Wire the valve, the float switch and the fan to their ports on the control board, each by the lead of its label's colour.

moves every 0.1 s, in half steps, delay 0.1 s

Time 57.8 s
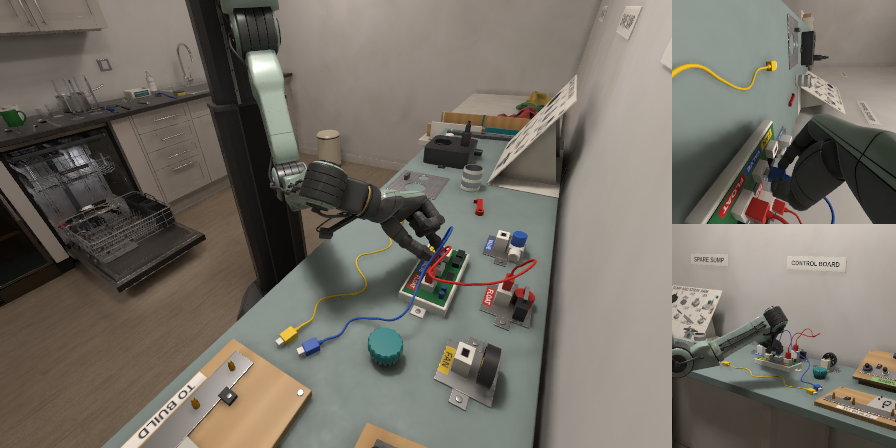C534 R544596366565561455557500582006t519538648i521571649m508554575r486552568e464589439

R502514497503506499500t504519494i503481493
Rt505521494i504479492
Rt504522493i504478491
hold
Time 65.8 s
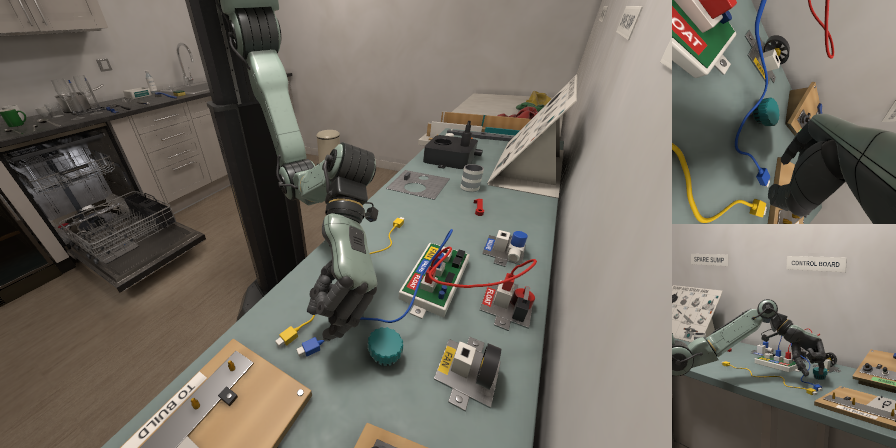C534 R488603329443577470547500412021t519528648i520585650m508552589r487549580e469590442

R486534487
R491528492
R495524497
R498516499
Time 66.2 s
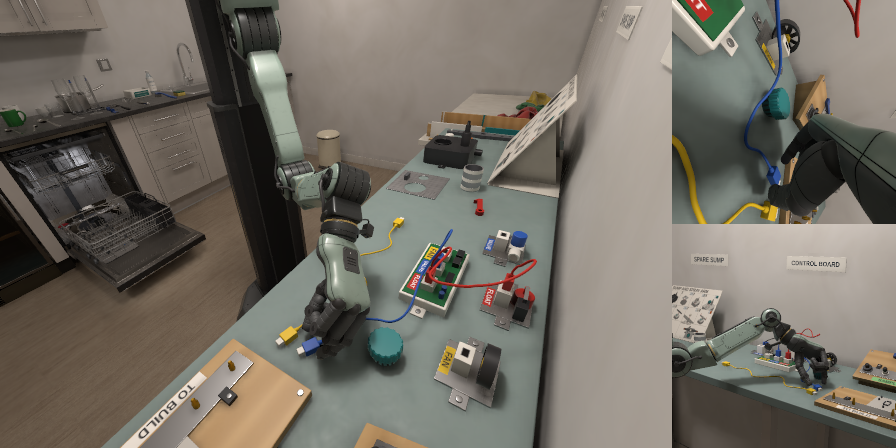C534 R486609328443577471546500411021t519528648i520585650m508552589r487549580e468590443

R498510499
hold
R499502502
hold
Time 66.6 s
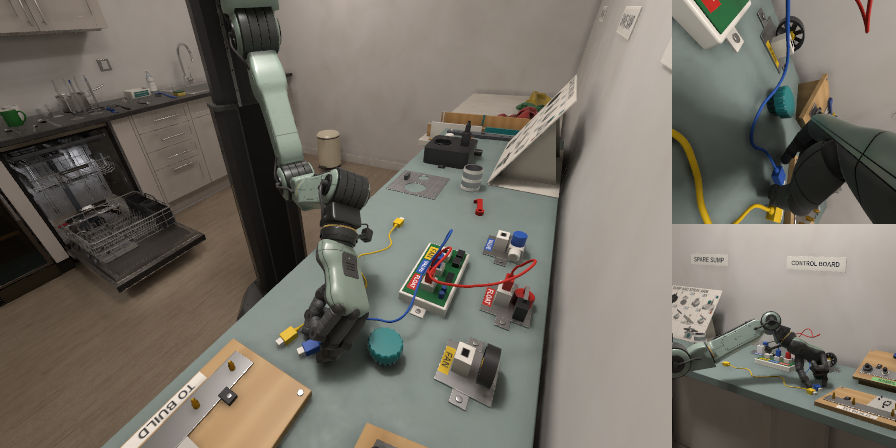C534 R486610327443577470546500411021t519528648i520585650m508552589r487549580e467591443

R500500500
Ri500497500
Rt500504501i501494500
Rt500507501i501490500
Rt500510500i501489500
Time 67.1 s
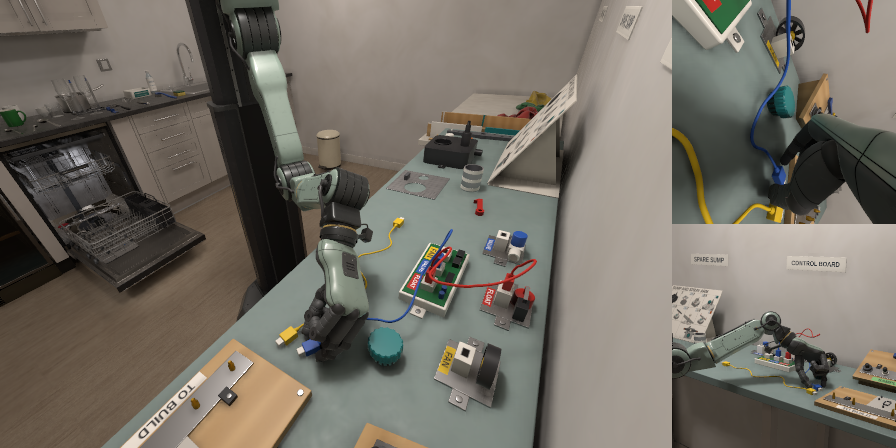C534 R486610327443577470546500411016t520531649i520579650m508552590r487549580e467591443

Rt500511500i501494500
Rt500505500i501495500
Rt500502499i501495499
Rt501509497i502486496m500500497r500500497
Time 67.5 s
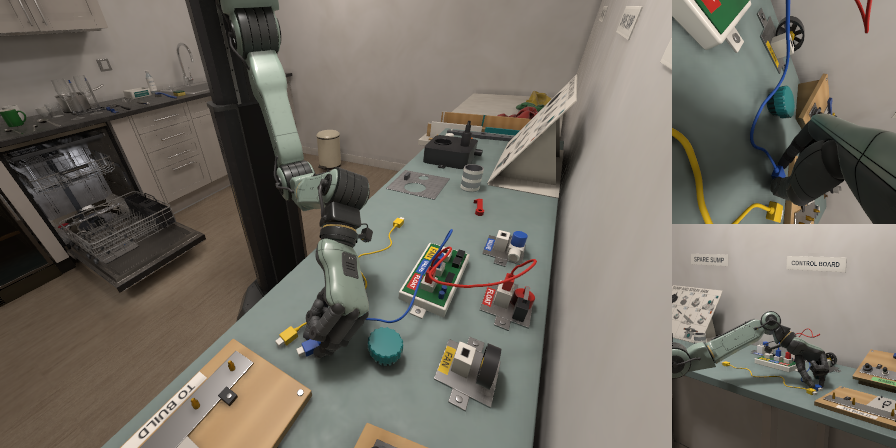C534 R486610327443577470546500411006t519538649i521574651m508552590r487549580e467591443

Rt502518494i503479493m500499496r500500496
Rt503522492i504478491
Rm500500496r500500497
Rt502515495i503485494m500500496r500500497
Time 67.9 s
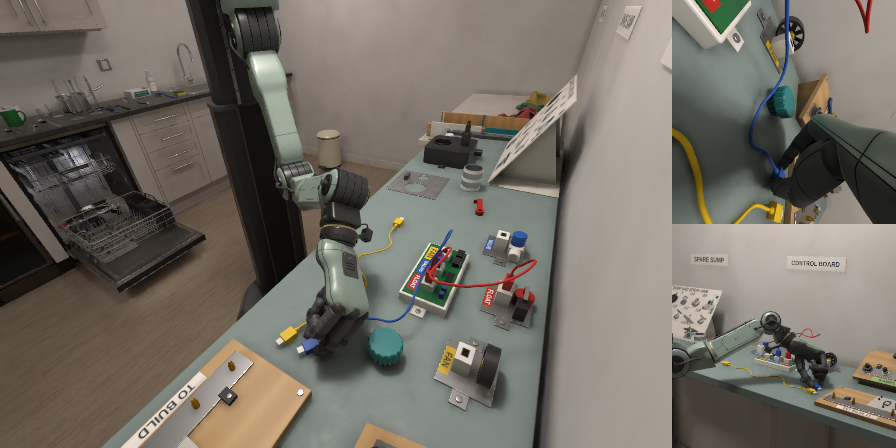C534 R486610327443577470546500411004t520538648i522571650m508552584r487549575e467591443

Rt502516495i502483494m500500496r500500497
Rt502514496i502485495m500500496r500500497
Rt502510497i501490497m500500496r500501497
Rm500500496r500501497
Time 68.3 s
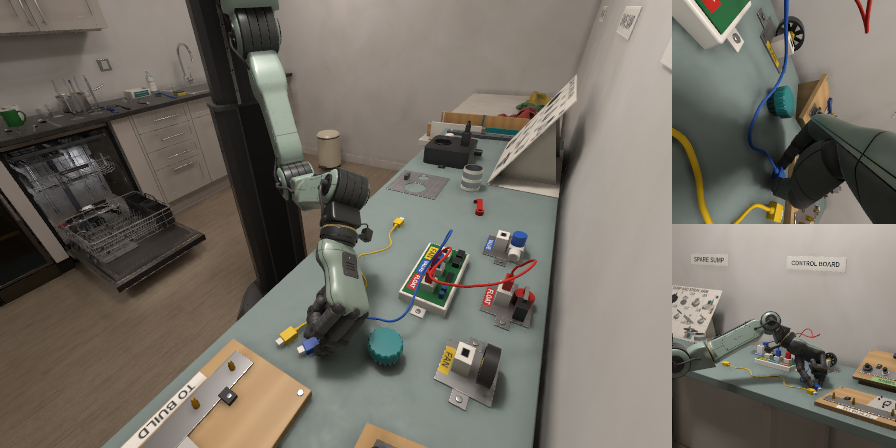C534 R486610328443577470546500411005t520538648i522571650m508552580r487549572e467591443

R500498500t502513497i501487496m500500497r500501497
R500490500499502497500m500501498r500501497
R500478500499502495500t501511497i501489496m500501498
R499466502500504493500i502490497m500502498r500502498
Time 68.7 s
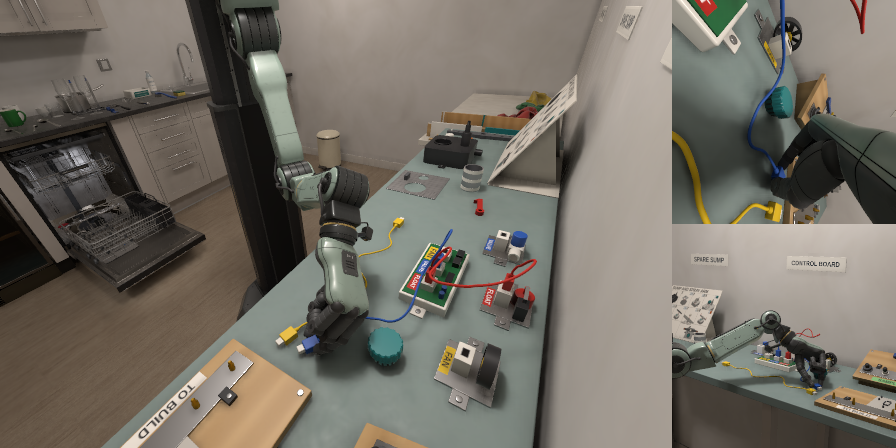C534 R486608328444578470546499411005t520538648i521572650m508553577r487551568e467591443

R500458507500506488500t502510497
R505458519500508484500
R512462535500512479500
R519472551499514474500t501512497i501488496
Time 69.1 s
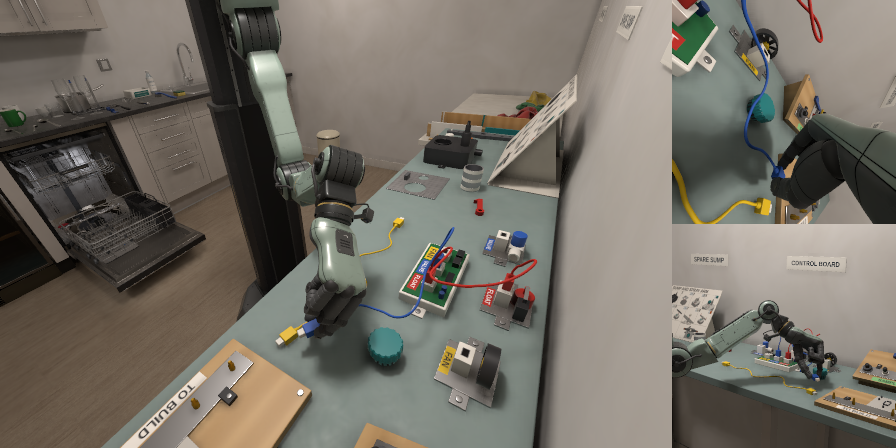C534 R488598333454585474538492408006t520538648i522572650m508554575r487552567e467590442

R526482563498514471500t502514496i502485495
R531486569499516469500t502517495i502483494
R536488569500518468500t502519494i503481493
R539490569500518468500t503522493i504479492
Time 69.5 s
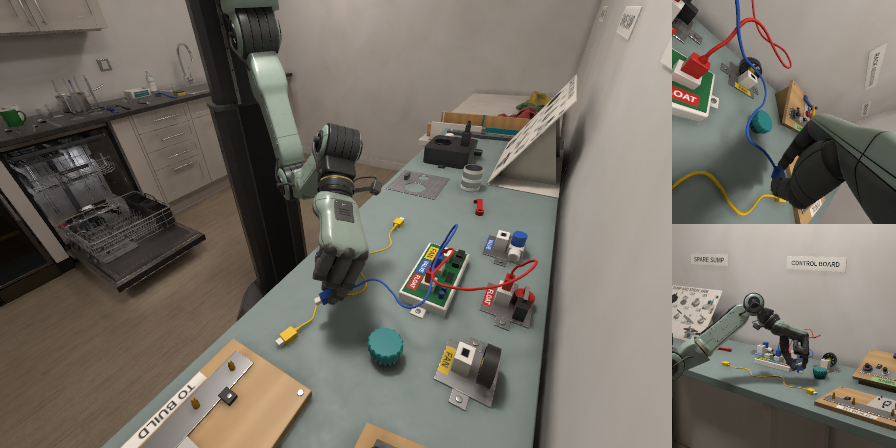C534 R496596349473593477524483404006t520538648i521571650m508554575r487552567e467594450

R542490566500516468500t503524492i504476491
R546492564500516468500
R550492561500516468500
R554492559499516467500
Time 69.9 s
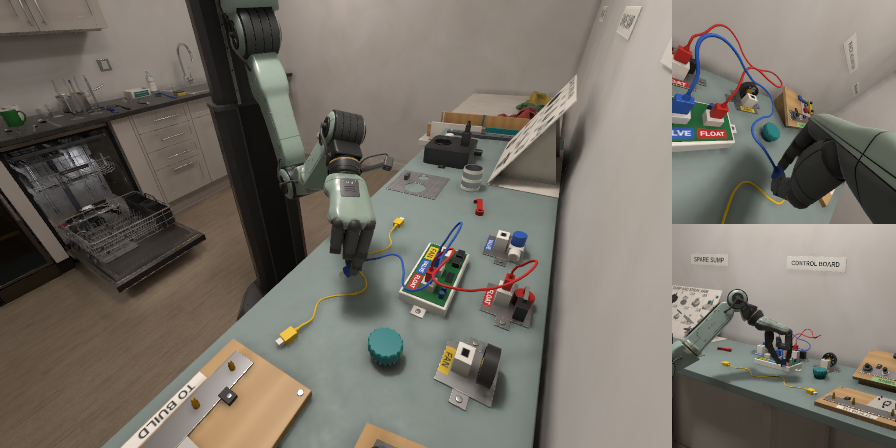C534 R506594361491597478509479403005t520538648i521571650m508554575r487552567e466598458

R557492556499516467500
R561492554500516468500
R565492552500516468500
R570492550500516468500
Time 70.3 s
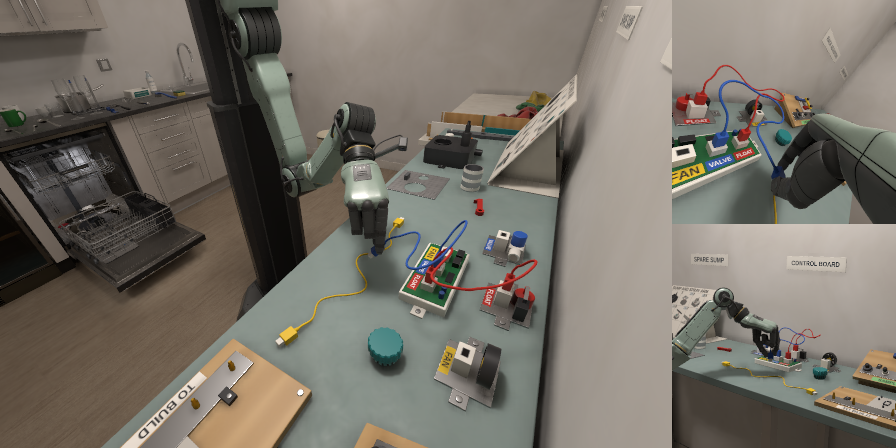C534 R520592373513596477491478403005t520538648i521571650m508554575r487552567e467599465

R574492548500516468500
R576492544499516467500
R580494542499516467500
R583494541499516467500
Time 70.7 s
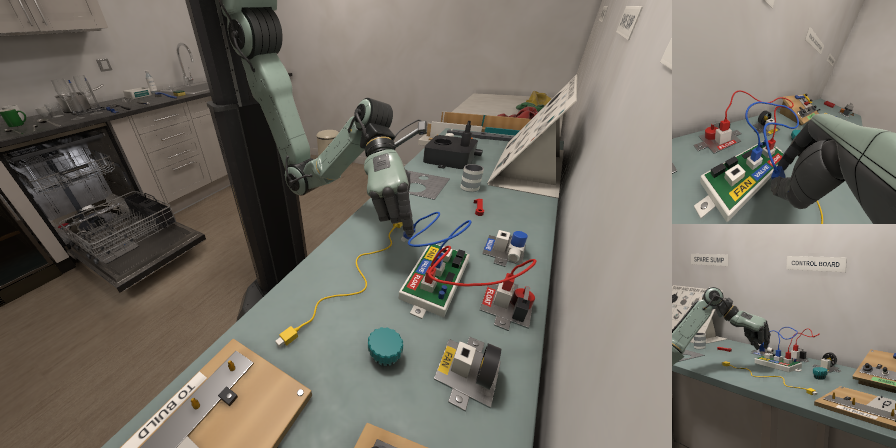C534 R538590383533590473474481405005t520538648i521571650m508554575r487552567e470600470

R588494540499516467500
R593494535500516468500
R597494533500514468500
R596496530499514467500
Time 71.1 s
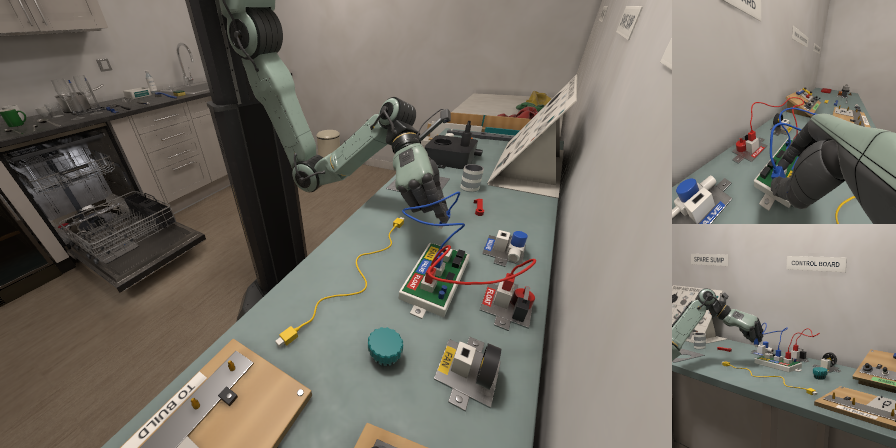C534 R559589391550580467459488410005t519538648i521571650m508554575r487552567e477598472

R588500523498514468500
R575508518500512472500
R557516510500510477500
R536522502500508484500
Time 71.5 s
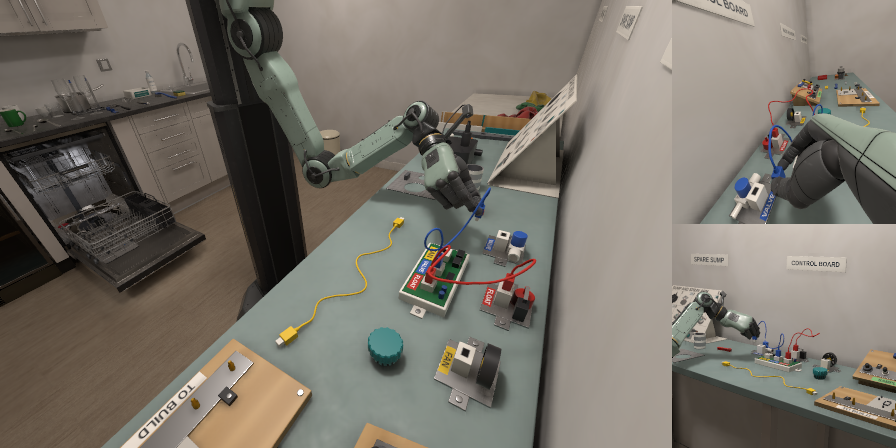C534 R577590395563567460448498415005t519538648i521571650m508554575r487552567e484596474

R520520498499504490500t504522493i504479492
R509514496500502493500t503519494i503481493
R502510497t503511497i502489496
Rt502510497i501490496
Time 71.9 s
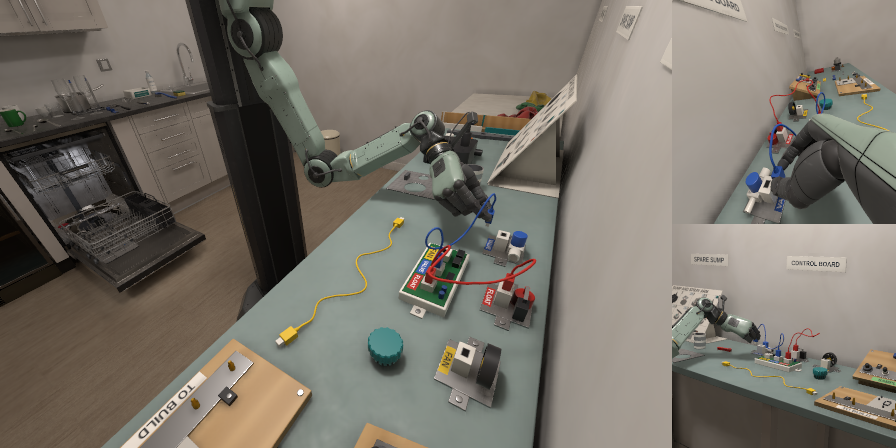C534 R579593394565564459446500416006t520538648i521571650m508554575r487552567e484596474

hold
Ri502490497
hold
R504500498
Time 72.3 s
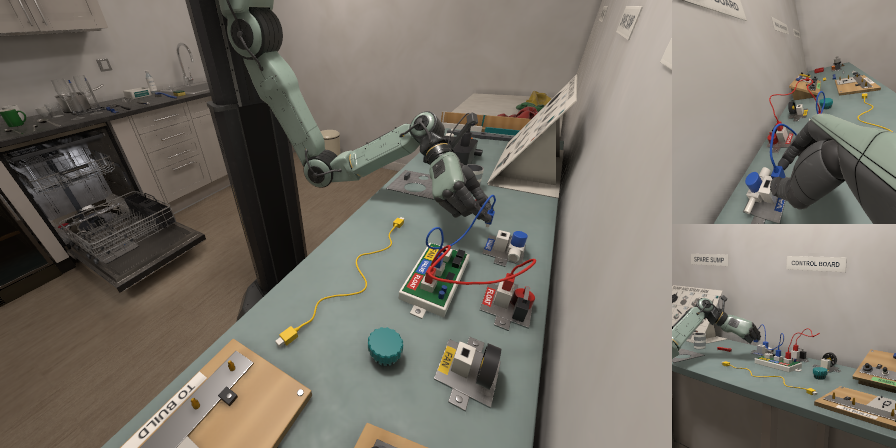C534 R579593394565564459446500416006t520538648i522572650m508554575r487552567e484596474

R511500493501500503500
R522500485500498507500
R531502479499498509500
R529502478500498507500
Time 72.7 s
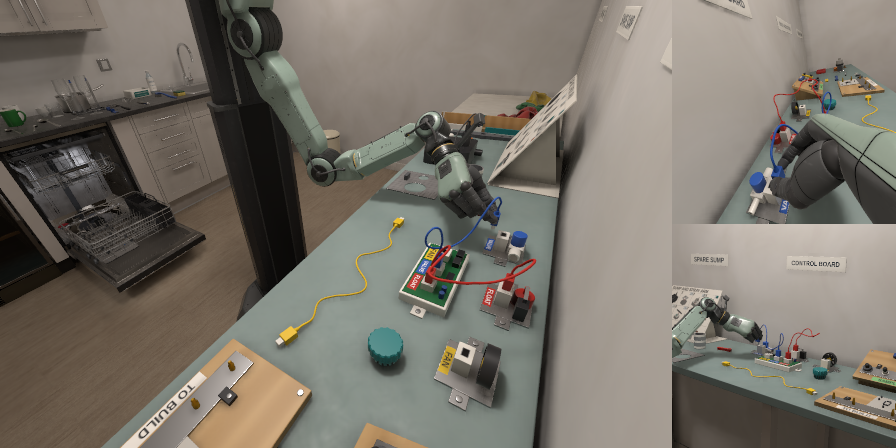C534 R584594391562567459447498415006t520538648i522572650m508554575r487552567e489593472

R521504484t501511497i501488496
R511506493t501510498i501489497
R502510501
R499510502
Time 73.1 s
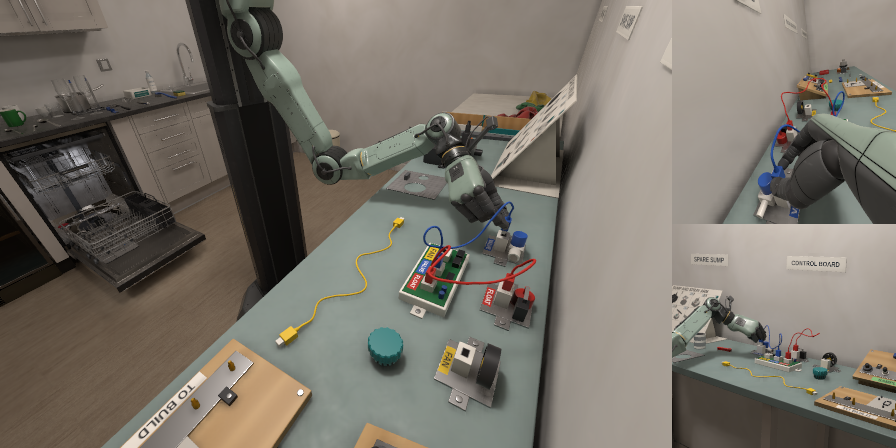C534 R586595389561568460447497415006t520538649i521572650m508554575r487552567e491592470

R503508499t502510497
R504506498
R498508499t501512496i502488496
R497510501499500502500t501514496i502485495
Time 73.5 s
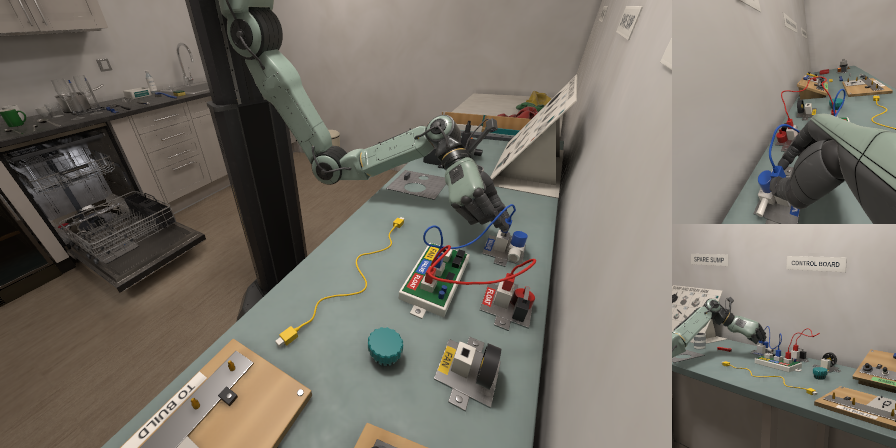C534 R586596388562568460447497415006t521538648i521572650m508554575r487552567e491592471

R499510502t501516495i503483494
R502512501t501519494i503481493
R503514502499500502500t501521493i504478492
R503514502t501523492i504476490
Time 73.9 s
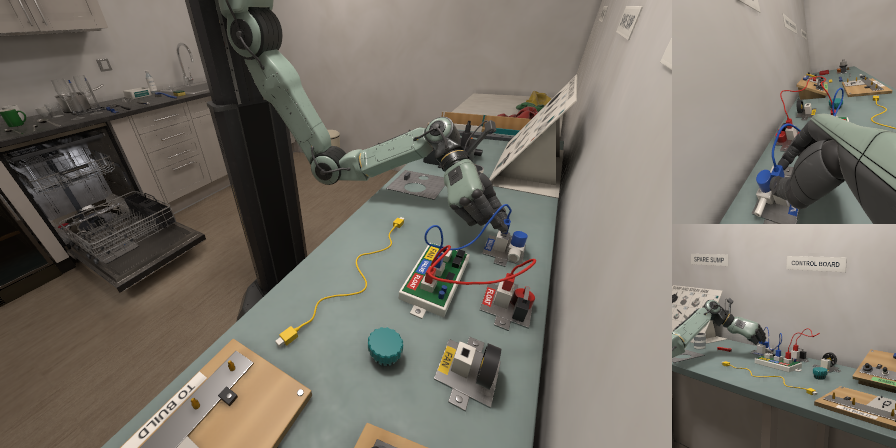C534 R586597389561567458447496415005t522539648i522572650m508554575r487552567e491592471

hold
hold
R503518502501500503500
R503522502500500504500t502533486i507466484m500500501r500499501
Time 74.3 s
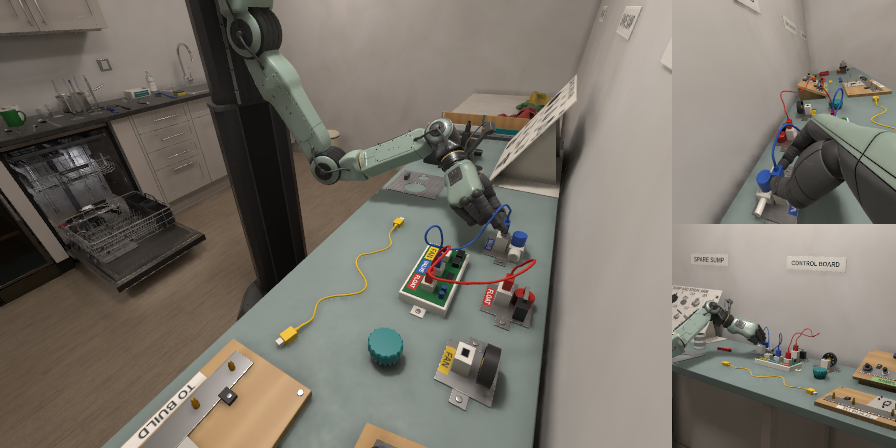C534 R586597389561567458447495415005t522539648i521571650m508554575r487552567e491592471

R503522502498500503500t503539483i508461480
R503524502t503539482i508461479
R503528502501498503500i508460479
R503532502r500501500
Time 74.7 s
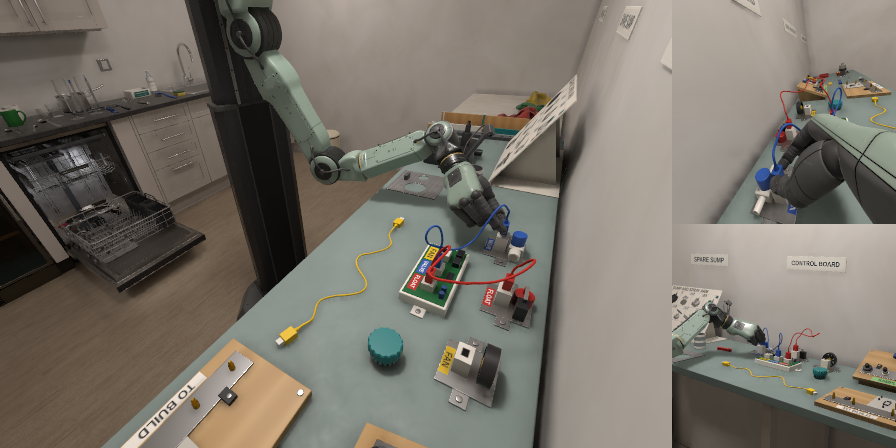C534 R586598389561566457447493415004t523540648i522572650m508554576r487551568e490593472

R506534501502500504500
R506536501
hold
hold
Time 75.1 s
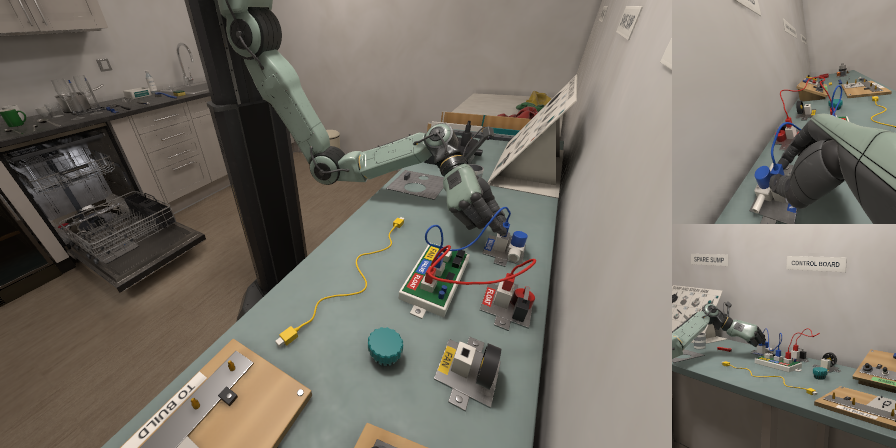C534 R586599389561566456447493415004t523540648i522572650m508554576r487552568e490593472

R504520500t501532486i506465483m500500499r500500499
R503510499t499526491i504471488
R503502499t499519494i503478492m500500498
R503496499t498512497i501484495m500500499
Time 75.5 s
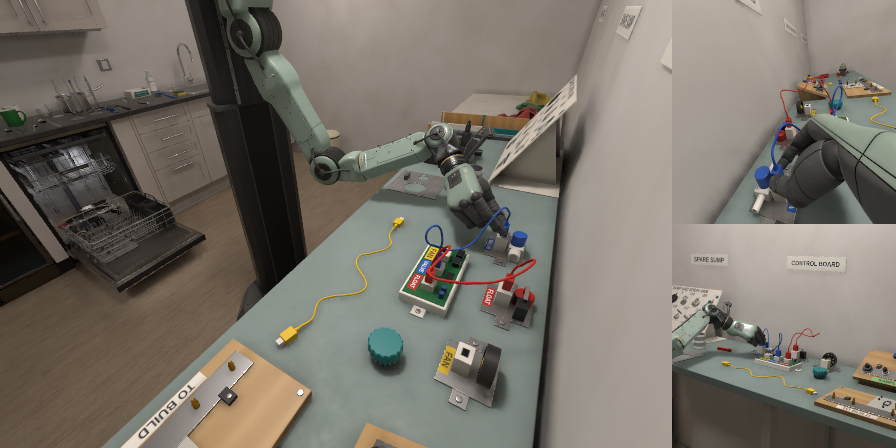C534 R586599389560567457447493415005t523540648i524572650m508554575r487552567e490593472

R503496499t498510497i500487496
Rt499508498i501489497m500500501
R502498501t500507498i501491497
Rt500504499i501493498
Rt500503499i501494498
R500500500t500501500i500498500
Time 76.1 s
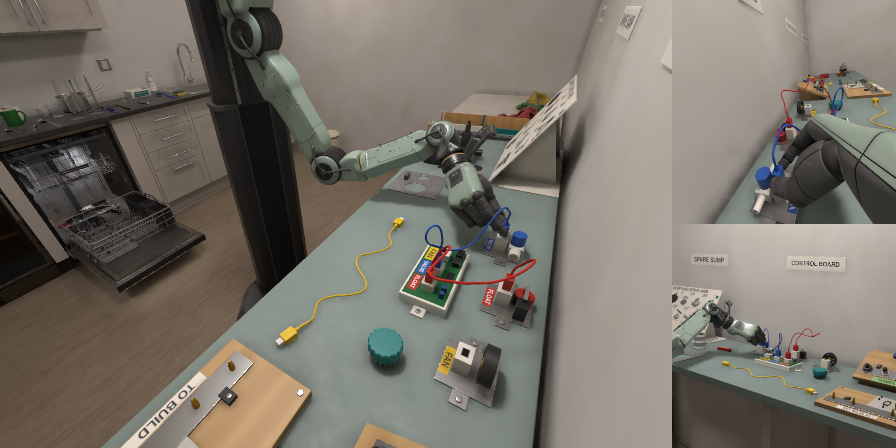C534 R587599389560568457447493415007t521538648i521573650m508554575r487552567e491592471

R500502500t501500500i501500500
Rt500499500i500501500
hold
Rt500499500i500501500
R500502500t500497500i500503500
Rt500494500i499508499m500498503r500498504
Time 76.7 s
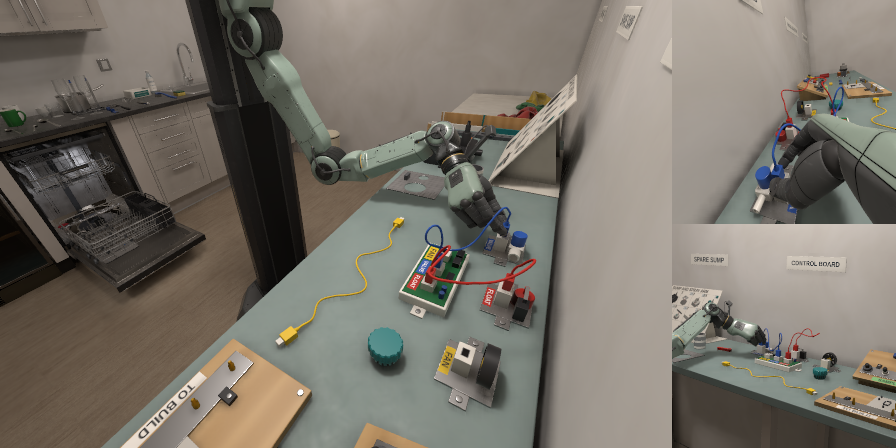C534 R587599389560568457448493415011t521535648i521577651m508554575r487552567e490593471

Rt499491500i498509499m500499504r500497507
Rt499494500m500499509r500497509
Rt499497500m500498509r500499507
Rm500500507r500500505
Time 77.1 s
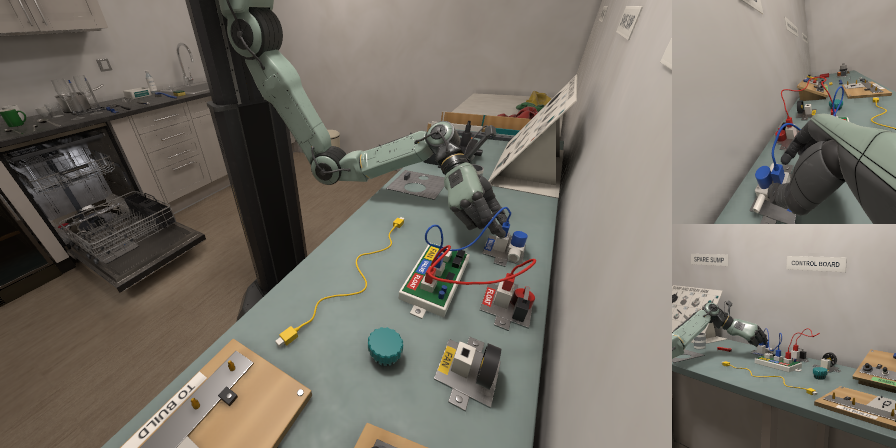C534 R587599389560568457448493415021t520528648i520585650m508551585r487549577e490593471

R497494501500498500500i500499500m500500505r500500503
R493486505500494500500r500500502
R486476508499490502500
R480466511499488502500m500501501
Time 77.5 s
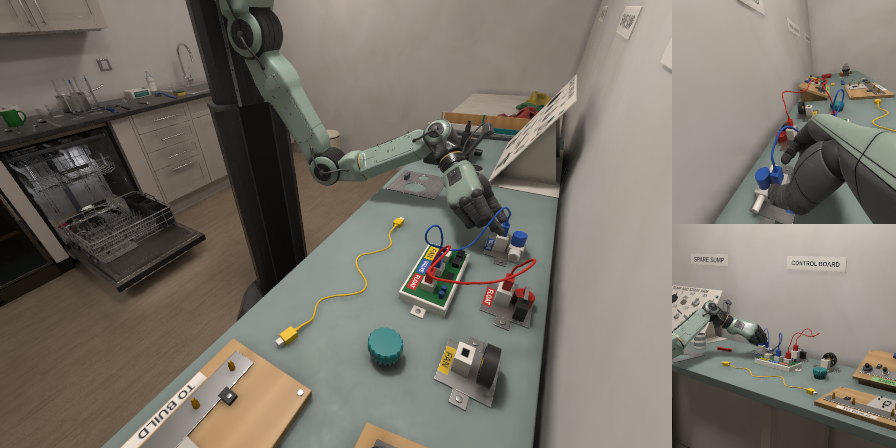C534 R585595390562568460452492412021t520528649i520584650m508552589r487549579e488594472

R470460515501482503500
R465458517501476503500
R457466514502472501500
R452476511502470504500
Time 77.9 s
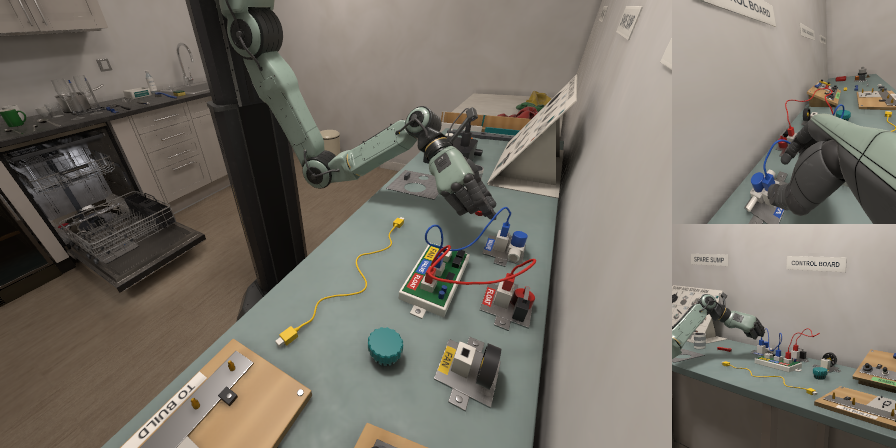C534 R578588394566569471467493406021t520528649i520584650m508553589r487549579e481597472

R447490508502466504500
R442500508501464503500
R439504506501462503500
R439504506501462503500
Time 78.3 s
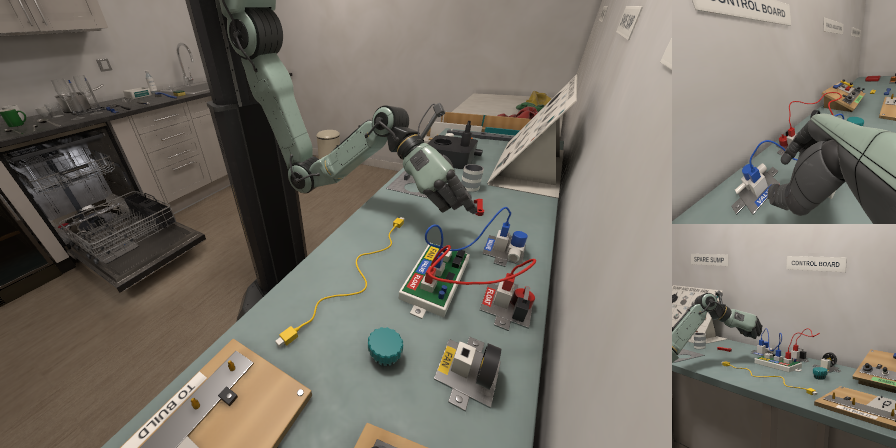C534 R564587397569572493497493400021t520528649i520584650m508553589r487549579e468601473

R439504506502462504500
R440506507502462504500
R443504506502462504500
R443506506501462505500
